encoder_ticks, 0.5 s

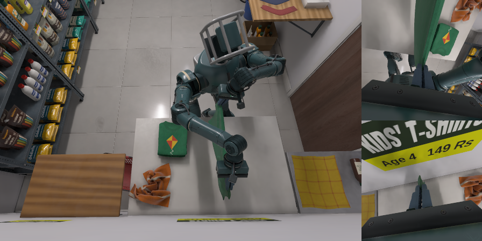R joints 130 31 -106 52 -92 90 -137, 628 -347 361, 52 -27 -81, -46 -89 0, 4. L joints 132 -13 -72 57 131 -103 59, 291 -168 361, -12 -23 -97, -44 -86 25, 3. Torso joints 267. Base. Camera 601 -536 1182, -36 17 -92, 47 88 -2
3528,2401,843,2641,996,3072,491,4,3545,1904,1225,2695,3542,878,2720,3,267,0,0,2048

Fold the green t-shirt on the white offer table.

3512,2392,842,2657,992,3060,520,0,3516,1946,1219,2767,3533,899,2733,0,267,0,0,2048
